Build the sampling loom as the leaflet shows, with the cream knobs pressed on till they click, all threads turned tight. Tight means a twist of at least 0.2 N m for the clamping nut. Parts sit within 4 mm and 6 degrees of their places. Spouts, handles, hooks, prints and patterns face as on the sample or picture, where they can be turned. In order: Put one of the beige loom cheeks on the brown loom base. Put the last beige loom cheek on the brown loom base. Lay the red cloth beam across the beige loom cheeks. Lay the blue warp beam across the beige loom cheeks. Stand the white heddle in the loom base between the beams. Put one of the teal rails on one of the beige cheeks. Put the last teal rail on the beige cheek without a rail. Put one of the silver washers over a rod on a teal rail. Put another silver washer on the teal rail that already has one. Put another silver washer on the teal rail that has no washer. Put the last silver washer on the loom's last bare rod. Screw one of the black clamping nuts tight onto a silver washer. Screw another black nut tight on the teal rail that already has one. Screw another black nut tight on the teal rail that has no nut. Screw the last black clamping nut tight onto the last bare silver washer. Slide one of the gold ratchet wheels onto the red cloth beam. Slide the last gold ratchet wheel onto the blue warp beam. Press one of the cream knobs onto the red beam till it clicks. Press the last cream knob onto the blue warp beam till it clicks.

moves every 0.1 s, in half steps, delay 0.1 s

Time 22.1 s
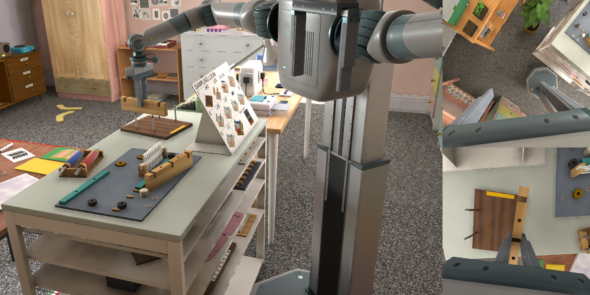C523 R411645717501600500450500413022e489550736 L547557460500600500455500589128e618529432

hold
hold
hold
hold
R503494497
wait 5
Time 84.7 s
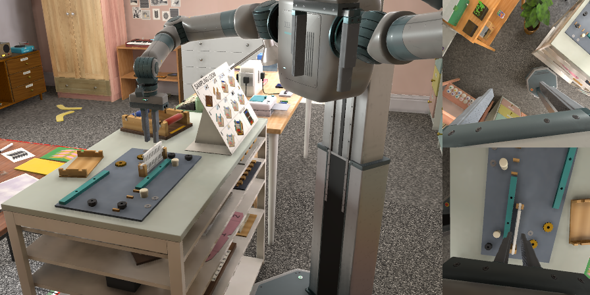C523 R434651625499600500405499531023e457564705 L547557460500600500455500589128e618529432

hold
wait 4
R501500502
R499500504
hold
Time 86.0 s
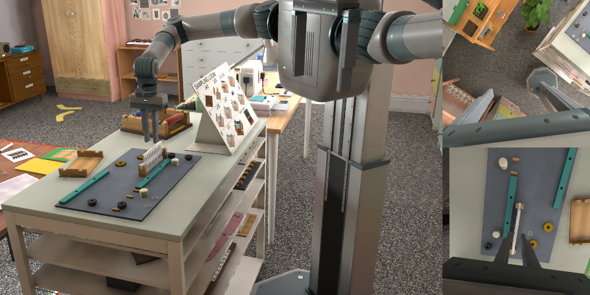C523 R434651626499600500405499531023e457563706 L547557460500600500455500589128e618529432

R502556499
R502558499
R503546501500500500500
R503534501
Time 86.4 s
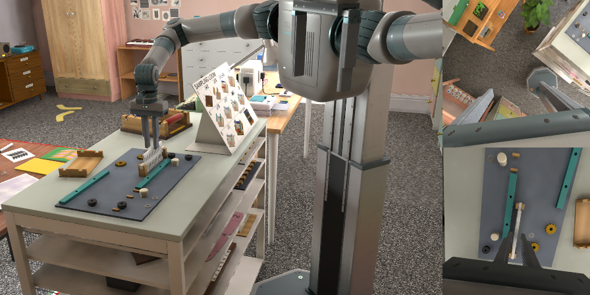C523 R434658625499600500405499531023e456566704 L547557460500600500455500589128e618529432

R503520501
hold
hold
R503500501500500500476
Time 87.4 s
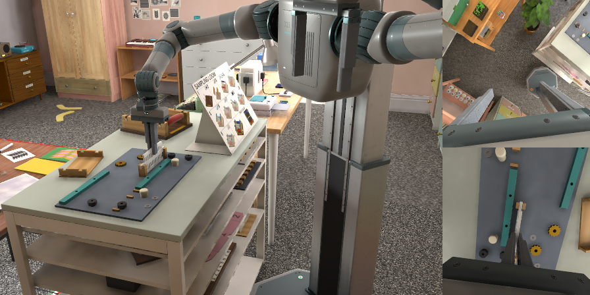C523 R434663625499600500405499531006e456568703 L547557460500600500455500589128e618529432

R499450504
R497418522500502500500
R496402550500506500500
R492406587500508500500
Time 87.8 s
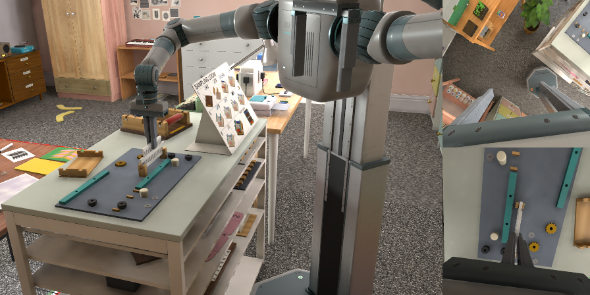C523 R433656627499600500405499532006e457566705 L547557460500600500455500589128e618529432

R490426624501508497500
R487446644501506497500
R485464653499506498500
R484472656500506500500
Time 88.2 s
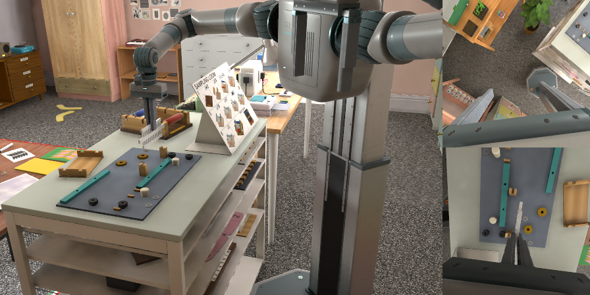C523 R432644644500600500406500535006e466559717 L547557460500600500455500589128e618529432

R483478658500506500500
R484478660501506502500
R484478660501508502500
R484478660
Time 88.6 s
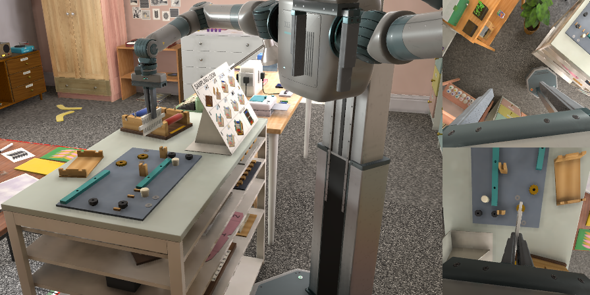C523 R429641668500600499408500538006e480553730 L547557460500600500455500589128e618529432

R484478660502508499500
R484480660502506499500e567480536 Le496500499
R485478658502506499500e562484532
R484478656500506500500e556488527
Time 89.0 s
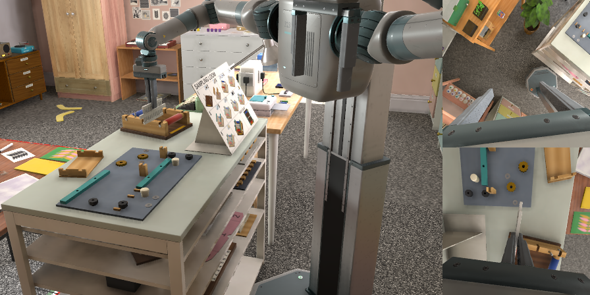C523 R426638692500600500409500541006e493548738 L547557460500600500455500589128e617529432

R485480658500506500500e548490522
R485484660501508502500
R485494658
R487516640503508501500
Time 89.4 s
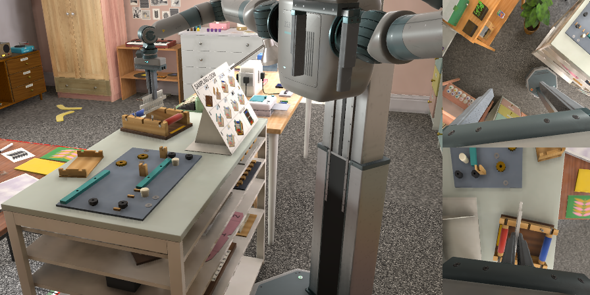C523 R423636716500600499410501545006e501546741 L547557460500600500455500589128e617529432

R489538616
R493550579502506499500
R498548543
R500538519
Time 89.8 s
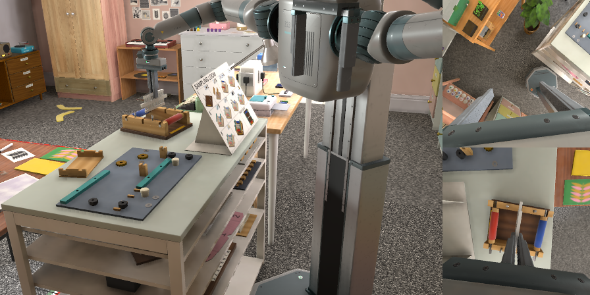C523 R421641733501600499412501547006e502546742 L547557460500600500455500589128e617529432

R501524504
R502512499
R504504499
hold
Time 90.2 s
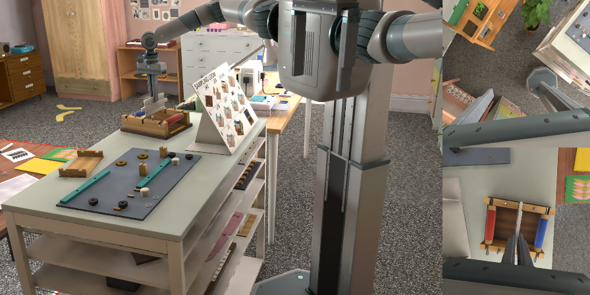C523 R421645734500600500412500548006e500547741 L547557460500600500455500589128e617529432

hold
hold
hold
hold
R504496499
R503496497
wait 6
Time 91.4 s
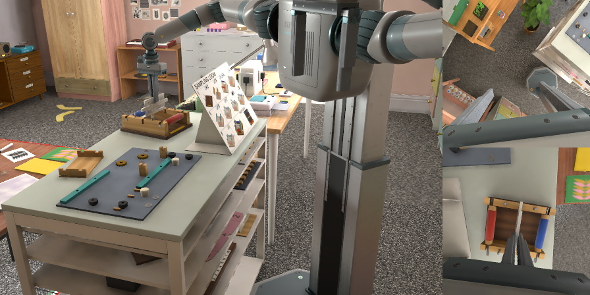C523 R421646734500600500412500548006e500547741 L547557460500600500455500589128e617529432

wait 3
R504500501501502502500
R504504501
R505508502
R503512501
R503512501
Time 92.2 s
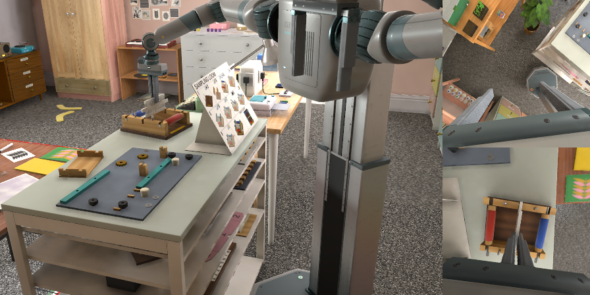C523 R421647734500600500413500549006e500546741 L547557460500600500455500589128e617529432

R502512499
R502512499
R502512499
R502512499
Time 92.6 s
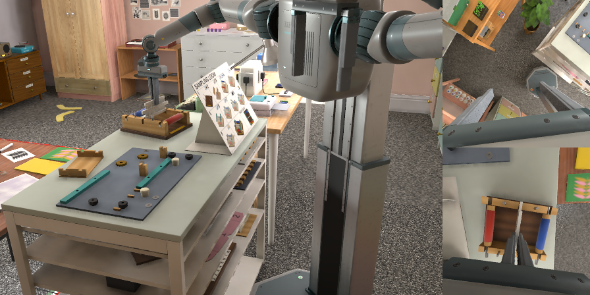C523 R421649734500600500413500549006e499547741 L547557460500600500455500589128e617529432

R504512499
R504512499
R502512499
R502512499
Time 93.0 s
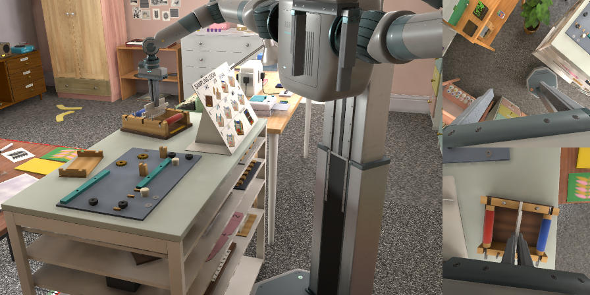C523 R421651734500600500413500549006e499547740 L547557460500600500455500589128e617529432

R502512499
R503512501
R503512501
R502512499
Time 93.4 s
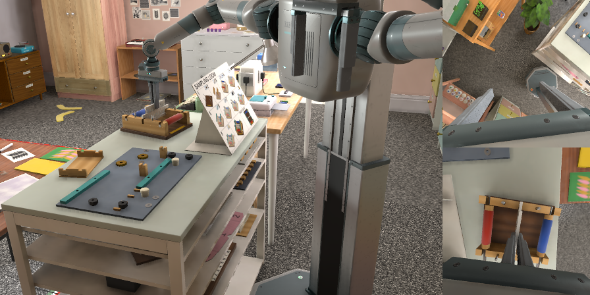C523 R421653734500600500413500549006e498548740 L547557460500600500455500589128e617529432

R502512499
R502512499
R502512499
R504512499
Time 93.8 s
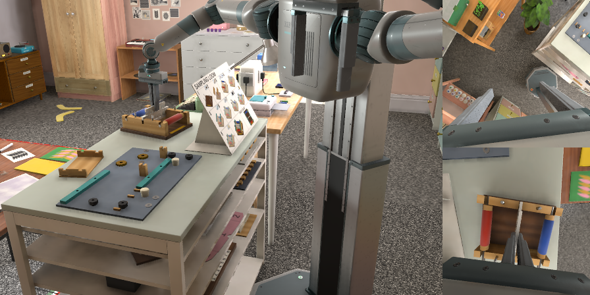C523 R421656734500600500413500549006e497548740 L547557460500600500455500589128e617529432

R504512499
R504512499
R502512499
R502508499
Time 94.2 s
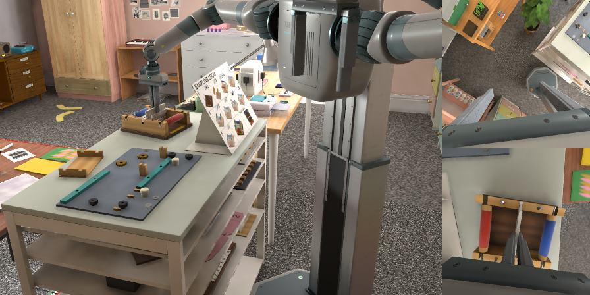C523 R421658734500600500413500549006e496548739 L547557460500600500455500589128e617529432

hold
hold
hold
R503498501500500500513
hold
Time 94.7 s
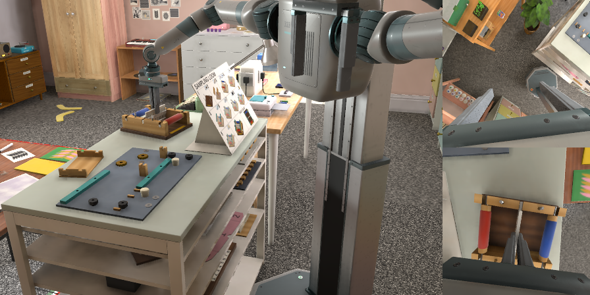C523 R421659734500600500413500549006e495549739 L547557460500600500455500589128e617529432

hold
R502498499
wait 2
R502474499
R502452493
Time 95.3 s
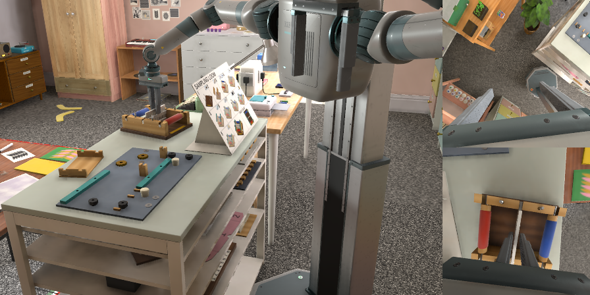C523 R421659734500600500413500549019e495549739 L547557460500600500455500589128e617529432

R495430468
R486428435500498500500
R475444397500496500500
R467466369
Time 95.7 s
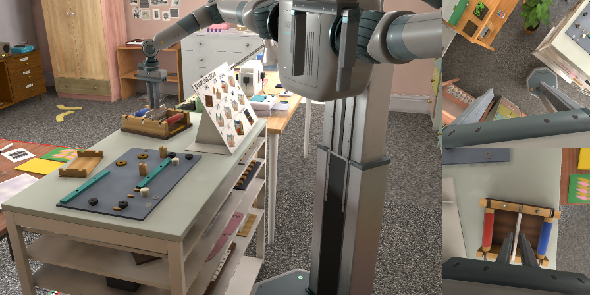C523 R421651731500600500413500549019e497547740 L547557460500600500455500589128e617529432

R462486354500496500500
R462498348500496500516
R461504346
R461506346500496500500
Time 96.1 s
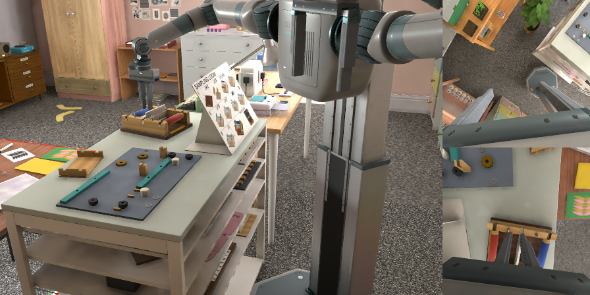C523 R415648711500600500412500547035e490549736 L547557460500600500455500589128e617529432

R461506346e415528443
R461506344500496500500e414524437
R461506344
R461506344500496500500
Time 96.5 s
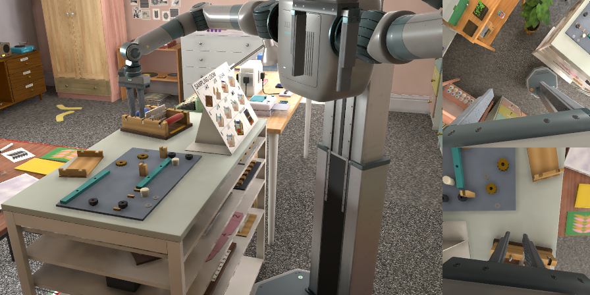C523 R409649687500600500411500545035e478554728 L547557460500600500455500589128e617529432

R461506346500496500500
R461506346
R461506346498496501500
R461506346
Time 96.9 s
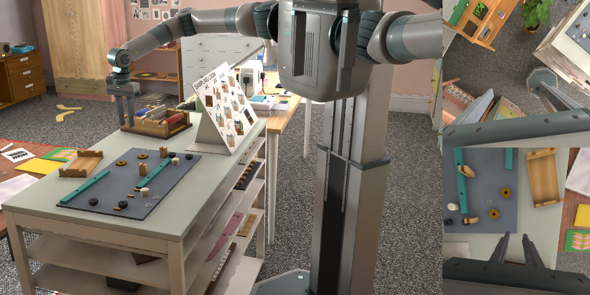C523 R402650664500600501410500544035e465558716 L547557460500600500455500589128e617529432

R461508344498496501500e422518390
R461508346
R461508346501496502500
R461506346501496502500
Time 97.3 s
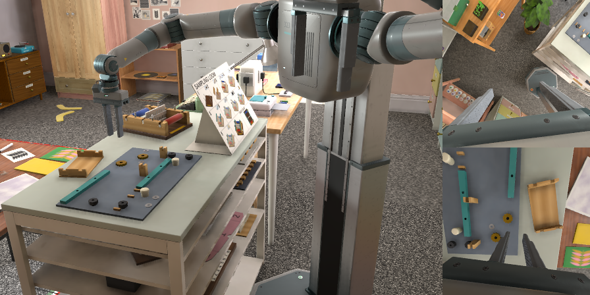C523 R396652640500600500409500542035e453561700 L547557460500600500455500589128e617529432

R461506346
R461506346498496501500
R461506346498496501500
R461508346
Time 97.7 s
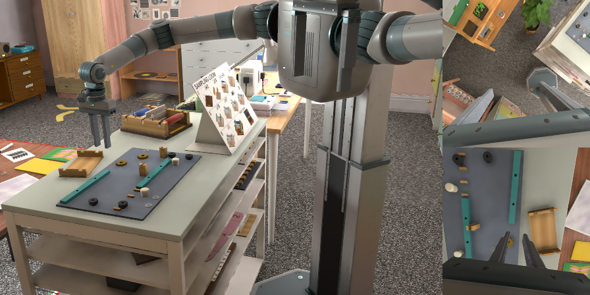C523 R390653617500600501408500540035e443564680 L547557460500600500455500589128e618529432

R461514346501496502500
R463524350501496502500
R467544369
R475560397499496503500
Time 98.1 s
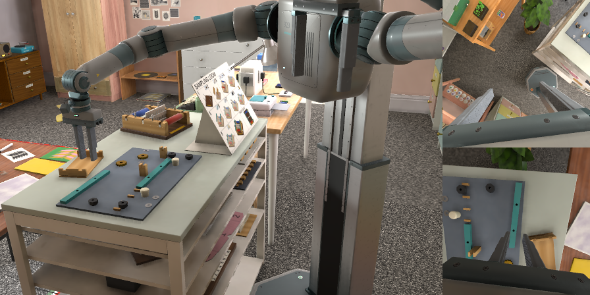C523 R384655593501600500408501539035e437568656 L547557460500600500455500589128e618529432

R484564436
R491556467
R497540491
R500528500
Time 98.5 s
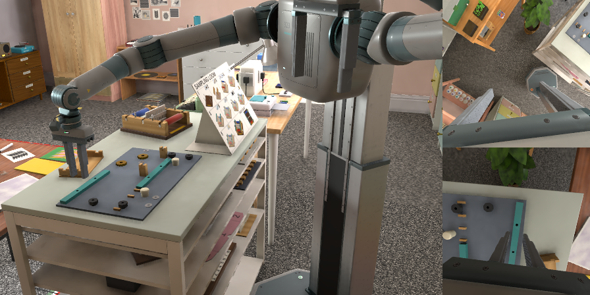C523 R380664580501600500407500537035e438573639 L547558459500600500455500589128e618529432

hold
hold
hold
hold
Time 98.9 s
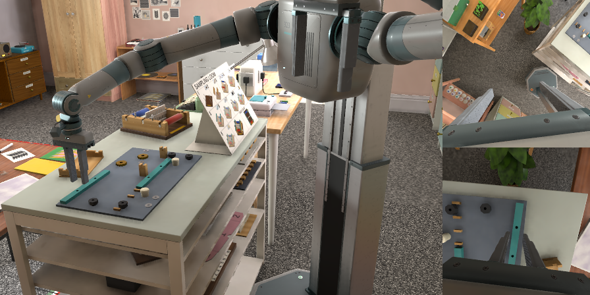C523 R380668579500600500407500537035e438576637 L547557460500600500455500589128e618529432

hold
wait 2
R502498506
hold
R500498506
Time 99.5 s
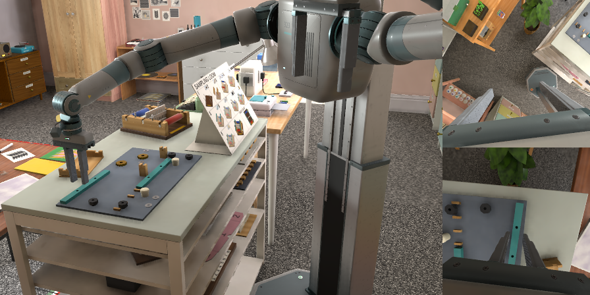C523 R380668579500600500407500537035e438576638 L547557460500600500455500589128e618529432

hold
hold
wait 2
R506514506500498500500
R509528507
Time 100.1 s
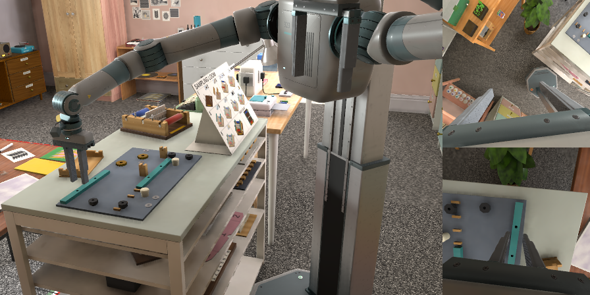C523 R380668580500600500407500537035e438576638 L547557460500600500455500589128e618529432

R510540509
R506540506
R504532505
R503524503
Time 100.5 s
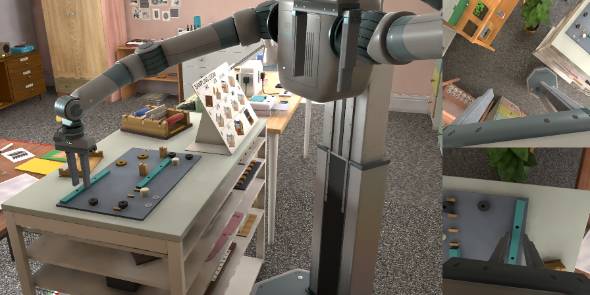C523 R381673580500600500407500536035e439578637 L547557460500600500455500589128e618529432

hold
R503506501
hold
R501498502500500500465
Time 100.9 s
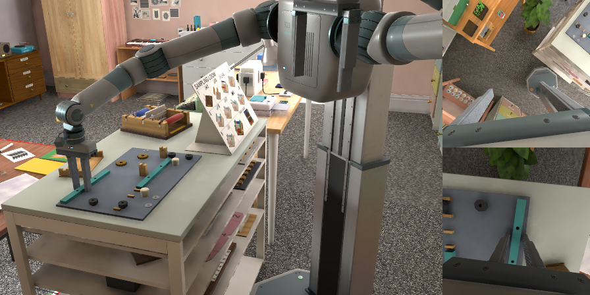C523 R381676581500600500407500536035e440580637 L547558460500600500455500589128e618529432

hold
hold
hold
hold
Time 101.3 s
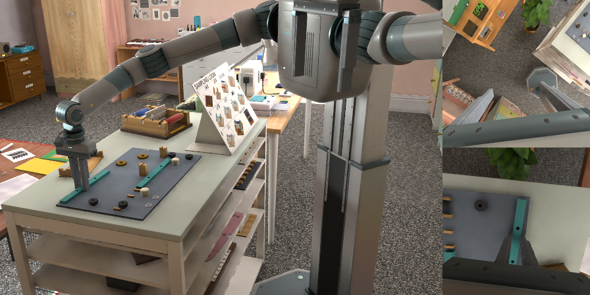C523 R381676581500600500407500536021e440580636 L547558460500600500455500589128e618529432

hold
R503478501500496500500
R504454505500492500500
R507424519500480500500
R513408542500470500500
R522410575500462500500
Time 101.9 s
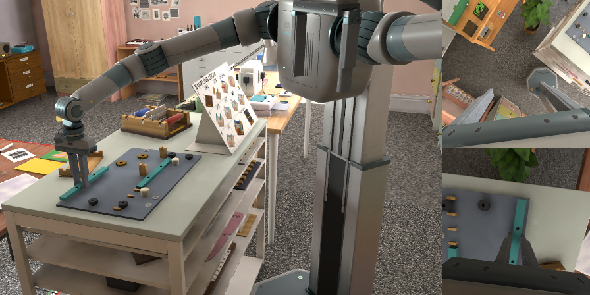C523 R381671581500600500406500533021e439577639 L547558460500600500455500589128e618529432

R530422606499458498500
R536442629499458498500
R539458643499460498500
R541470649499462498500
